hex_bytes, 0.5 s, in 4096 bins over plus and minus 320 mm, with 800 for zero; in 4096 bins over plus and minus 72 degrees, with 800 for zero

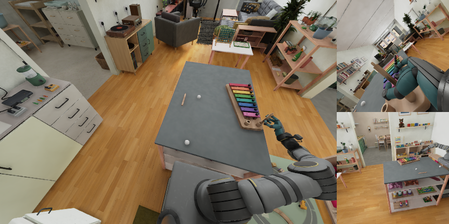R 574 563 376, -77 -4 63, 63 5 77, 19, tips 14 18 91, 14 61 92, 5 36 62. Base. Head 15 52. Camera 663, 0 80 60, 100 0 0

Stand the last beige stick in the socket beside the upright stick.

9EA7E3780800800800C3B800800800800800800800800800800800800800800
